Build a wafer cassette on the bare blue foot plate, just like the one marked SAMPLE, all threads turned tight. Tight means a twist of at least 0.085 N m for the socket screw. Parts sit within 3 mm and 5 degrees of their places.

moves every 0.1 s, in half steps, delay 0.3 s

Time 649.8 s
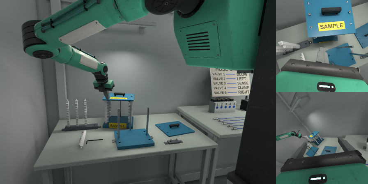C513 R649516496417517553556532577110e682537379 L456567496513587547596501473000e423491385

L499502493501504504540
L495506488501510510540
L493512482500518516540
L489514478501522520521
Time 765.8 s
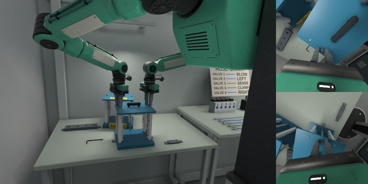C513 R520573480501600501584500445020e606491499 L476572469500600501584501445020e426484397

R504498499500386500500e488474505 L503498497500386500500e503520495
R504498499500386500500 L503498497503386500500
R503498500502384499500 L503498500503386500500
R503498500500392500500 L504500499500392500500e506522495
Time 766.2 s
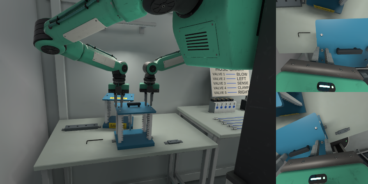C513 R520573480501600501597499525020e604486500 L476572469500600500597500525020e426488396

R503498497500432500500 L503498500500432500500
L503498500500472500500
R502498499501496502500
R503498500501500502480 L503498497500500500480
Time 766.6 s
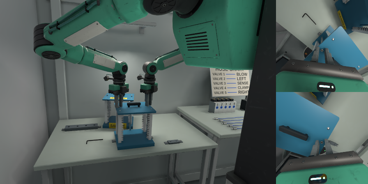C513 R520573481501600501557498582020e602482501 L476572469500600501557500582020e427492394

R504498499500500500500
hold
R502498499
hold
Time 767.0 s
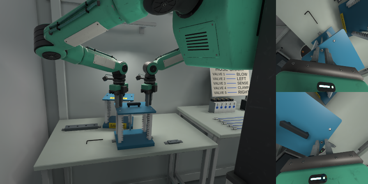C513 R520573481501600502556498583020e602482501 L476572469500600500555500583009e427492394

hold
hold
hold
R503498500500546500500e502506499 L503496500500546500500
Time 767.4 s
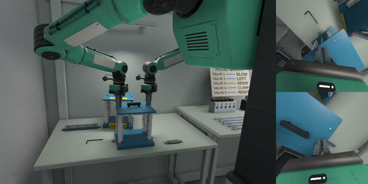C513 R520573480501600501556498583009e602482501 L476572469500600500556500583008e427492394

R503498500501592502500 L503496500500594500500
R503498500501614502500 L503496500500614500500e498480513
R503498500501616502500 L503496500500616500500
R503498500498616501500e508522494 L503496500500614500500e497476515
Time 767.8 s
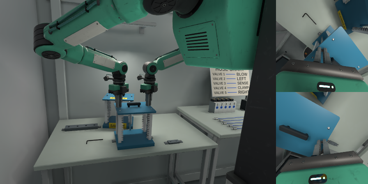C513 R520573480501600501579498562009e603483501 L476572469500600500579500561008e426490395

R503498500498616501500 L502496499501614502500
R503498500501616502500 L502496499501616502500
R503498500501614502500 L502496499500614503500e500480516
R503498500500616500500 L502496499498616501500
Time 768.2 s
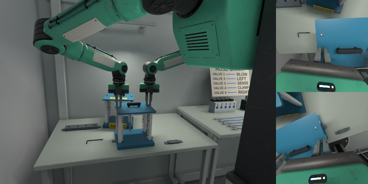C513 R520573480501600501598499482009e605488500 L476572469500600501598500483008e426486397

R503498500500614500500e508528491 L502496499498614501500
R503498500500616500500 L502496499500616503500
R504498499501614502500 L502496499501614502500
R503496497501616502500e508530488 L502494499500616500500e502478514
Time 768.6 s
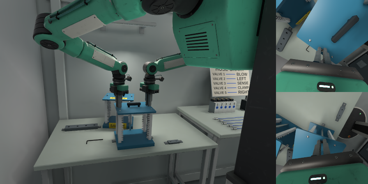C513 R520573480501600501553501415009e607494498 L476572469500600500553500415008e425482399

R503496497498616501500 L502494499498616501500
R503496497498616501500 L502494499500616503500
R503496497500614503500e506532485 L502494499501614502500e502482514
R503496497501614502500 L502494499501614502500
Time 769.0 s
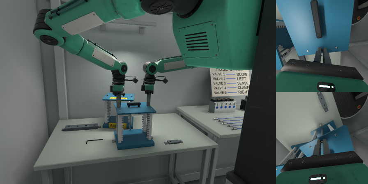C513 R520573480501600502473502404009e609501495 L476572469500600500473500404008e425478401

R503496497500616500500 L502494499501616502500
R503496497498616501500 L502494499498616501500e504484515
R503496497500614503500 L502494499498614501500
R503496497500614503500e503534476 L502494499501616502500e506480516
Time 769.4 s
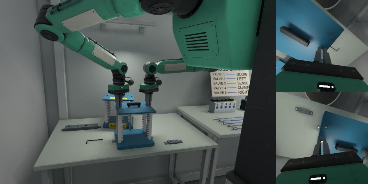C513 R520573480501600502411502455009e611509491 L476572469500600501411500455008e425474403

R503496497498608501511 L502494499501608502512
R503496497500568500500 L502494499500568500500
R503498497500518500500 L503496497498518501500
R500500497500458500500 L503500497500458500500
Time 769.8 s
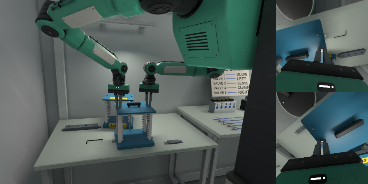C513 R520573480501600501406500534011e612516486 L476572469500600501406499534020e426470405

R502500499500412500500e494468524 L503500500500412500500
R503498500500390500500 L502498499500390500500
R503496500500384500500 L502498499501386502500e500512497
R504498499500384500500 L503498497501384502500
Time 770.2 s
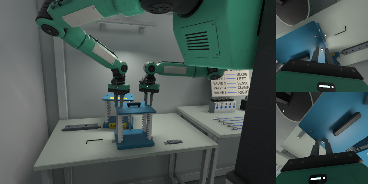C513 R520573480501600502401501515020e611514488 L476572469500600501401500515020e426472404

R504498499500386500500e491458523 L504498499502384499500
R503498497500386500500 L504498499502386499500
R502496499500384500500 L502498499500386500500
R502498499502386499500 L502498499500386500500e502518496
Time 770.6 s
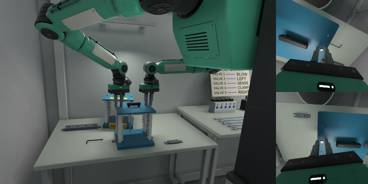C513 R520573480501600501423502437020e610506493 L476572469500600501423500437020e425475402

R503498500502386499500 L503498497500384500500
R504498499499386498500e488464513 L504498499500386500500
R503498500499386498500 L504498499500386500500
R503498500500384500500 L503498500501384502500
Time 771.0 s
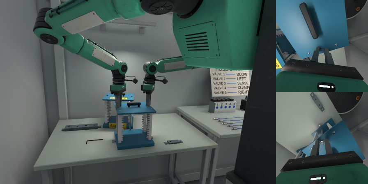C513 R520573480501600502495502400020e609499496 L476572469500600501495501400020e425479400

R503500497500384500500e488470510 L502500499501384502500e503518495
R502496499500386500500 L502498499502386499500
R502496499500384500500 L502498499502384499500
R503498497500384500500 L503498497500384500500e503520495
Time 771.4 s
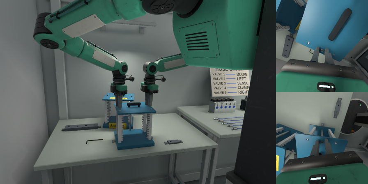C513 R520573480501600501570500429020e607492498 L476572469499600501570501429020e426483398

R503498500500384500500e487472506 L504498499500384500500
R503498500500386500500 L504498499500386500500
R503498500500386500500 L504498499502386499500
R504500499500384500500e490478503 L502498499500384500500e505520493
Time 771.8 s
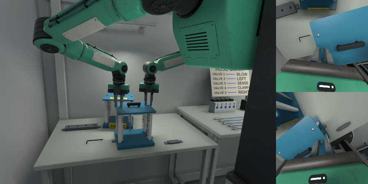C513 R520573480501600501600499505020e604487500 L476572469500600501600500505020e426487396

R503498500501392502500 L502498499500392500500
R503498500501430502500 L503498500501432502500
R503498497 L504500499501474502500
R503498497500496500500
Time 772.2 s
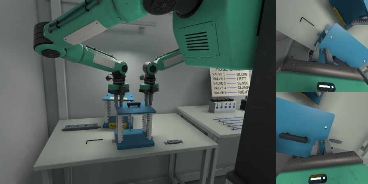C513 R520573481501600501565498576020e602482501 L476572469500600500565500576020e427491394

R504498499500500500480 L503498497500500500480
hold
hold
hold
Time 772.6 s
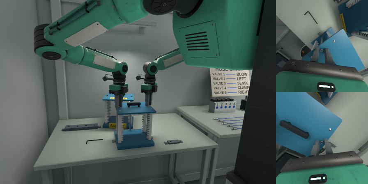C513 R520573481501600501555498583012e602481501 L476572469499600501556500583010e427492394

hold
hold
R503498500502548499500 L503496500500546500500
R503498500500594500500e502516496 L503496500500592500500e498482513
R503498500500616500500 L503496500500614500500
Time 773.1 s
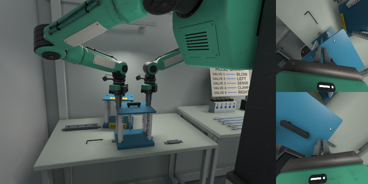C513 R520573480500600501555499583009e602481501 L476572469500600501556500583008e427492394

R503498500500616500500 L504496499498616501500
R503498500500614500500 L503496497498614501500e499480514
R503498500501616502500 L503496497500616500500
R503498500501616502500e508524494 L502496499500616500500e499476514
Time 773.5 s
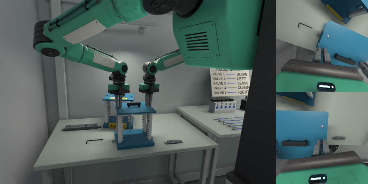C513 R520573480501600501597498524009e604485500 L476572469500600501597500525008e426488396

R503498500501614502500 L502496499498616501500
R502496499501616502500 L502496499500616503500
R502496499500616503500 L502496499500614503500e500482513
R502496499500616503500 L502496499500616500500
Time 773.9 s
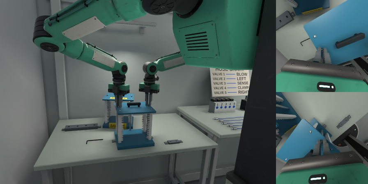C513 R520573480501600502583500444009e606491499 L476572469500600501583500444008e426484398

R502496499498614501500e507526489 L502496499500616500500e500480516
R502496499498616501500 L502496499501616502500
R502496499500616500500 L502496499500614503500
R502496499501616502500 L502496499500614503500e503480516
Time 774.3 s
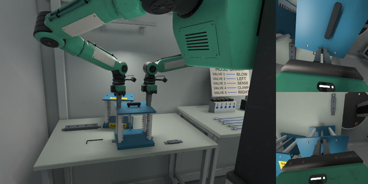C513 R520573480501600501515501401009e608497497 L476572469500600501514500401008e425480400

R503496497501616502500 L502496499498616501500
R503496497500614503500e507532484 L502496499500616500500
R503496497498614501500 L502496499500614500500
R503496497498616501500 L502496499501616502500
